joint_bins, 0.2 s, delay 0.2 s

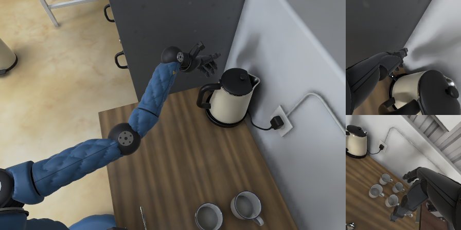R joints 132 13 -77 92 -96 102 -102, 510 2 387, 0 0 -100, 100 0 0, 96, tips 17 -13 122, 29 106 123, 6 107 125, -18 107 121. L joints 92 8 67 48 146 69 -138, 786 521 170, 63 -54 -56, -33 -84 43, 0, tips 67 -95 79, 27 -81 105, 6 -85 111, -16 -79 106. Torso joints 229. Camera 487 56 874, 12 44 -89, 96 -28 -1

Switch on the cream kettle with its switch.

128 128 128 128 128 128 128 255 128 128 128 128 128 128 128 128 128 128 128 128 137 126 123 141 123 145 126 0 128 128 128 128 128 128 128 128 128 128 128 128 128
